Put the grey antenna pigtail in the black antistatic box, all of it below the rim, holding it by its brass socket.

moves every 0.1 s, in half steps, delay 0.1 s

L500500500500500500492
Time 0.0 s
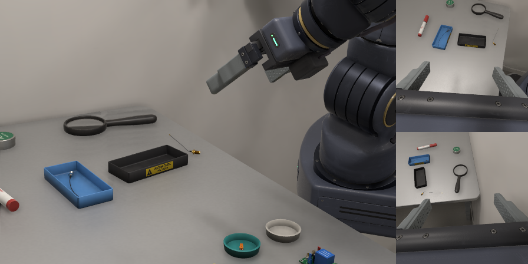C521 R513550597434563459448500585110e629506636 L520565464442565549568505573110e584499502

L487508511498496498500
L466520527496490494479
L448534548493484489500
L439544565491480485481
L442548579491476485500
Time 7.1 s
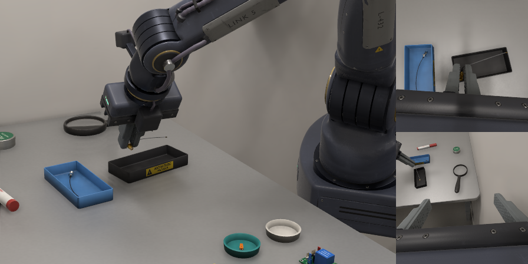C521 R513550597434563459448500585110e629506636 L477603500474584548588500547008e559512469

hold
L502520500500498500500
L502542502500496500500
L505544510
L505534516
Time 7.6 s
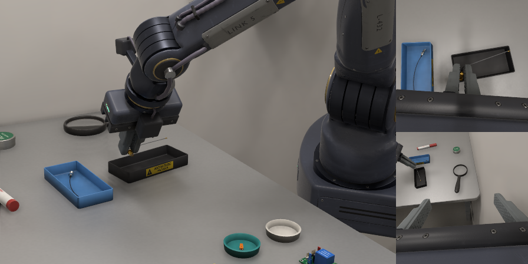C521 R513550597434563459448500585110e629506636 L477608500474584548587500549008e556515466

L505528518
L505526514
L505520508
L502512502
L502504500
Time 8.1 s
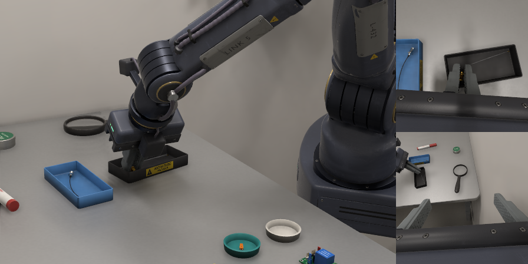C521 R513550597434563459448500585110e629506636 L478615503474584548587500549008e554517464

hold
hold
L500500500500500500510
L500500500500500500505
hold
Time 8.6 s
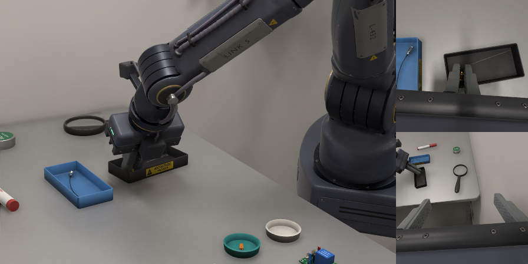C521 R513550597434563459448500585110e629506636 L478616503474584548587500549008e553517464

hold
hold
hold
L502496500
L504484498
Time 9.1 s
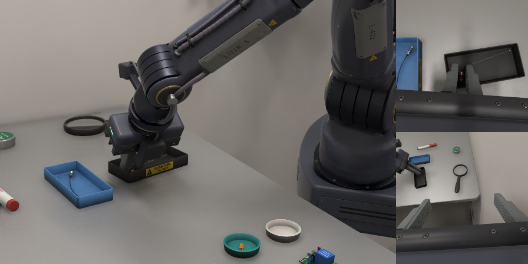C521 R513550597434563459448500585110e629506636 L478616503474584548587500549013e553517464

L506468496
L507446491
L511428485500500500532
L516412477
L520408468500500500540
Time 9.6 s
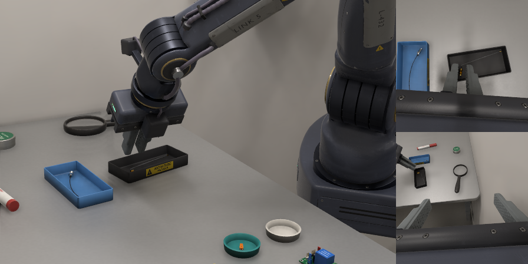C521 R513550597434563459448500585110e629505636 L480601500473584548587500549018e561509473

L518416471500500500540
L516432475500500500538
L511462487
L506486496
hold
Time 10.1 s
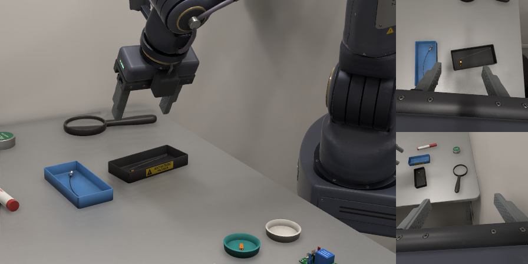C521 R513550597434563459448500585110e629506636 L483587495473584548587500549070e567503484

hold
hold
hold
L500500498
hold
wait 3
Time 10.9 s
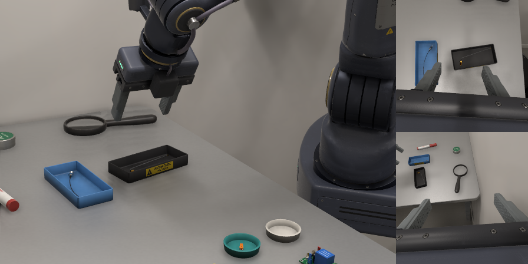C521 R513550597434563459448500585110e629506636 L483588494473584548587500549070e567504483

hold
hold
hold
hold
hold
